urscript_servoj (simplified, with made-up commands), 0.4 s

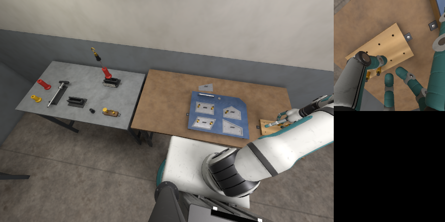R joints 49 50 87 1 43 -55, 455 -449 134, 0 1 -100, 100 10 0, 25, tips 0 -20 146, 112 -37 130, 12 16 146, -13 16 146, -112 -37 129. Torso joints 837. Base. Camera 3 198 922, 43 10 -90, 22 -98 0
servoj([0.8541, 0.8781, 1.5251, 0.0147, 0.7424, -0.9625])
rq_move(215)
set_thumb([0.000, -0.020, 0.146])
set_index([0.112, -0.037, 0.130])
set_middle([0.012, 0.016, 0.146])
set_ring([-0.013, 0.016, 0.146])
set_little([-0.112, -0.037, 0.129])
set_torso([0.837])
set_base([0.000, 0.000, 0.0000])

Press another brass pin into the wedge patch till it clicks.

servoj([0.9624, 1.0524, 1.2257, 0.0062, 0.8587, -1.0184])
rq_move(214)
set_index([0.113, -0.037, 0.129])
set_middle([0.012, 0.017, 0.146])
set_ring([-0.013, 0.017, 0.146])
set_little([-0.112, -0.037, 0.130])
set_base([0.000, 0.000, -0.0001])
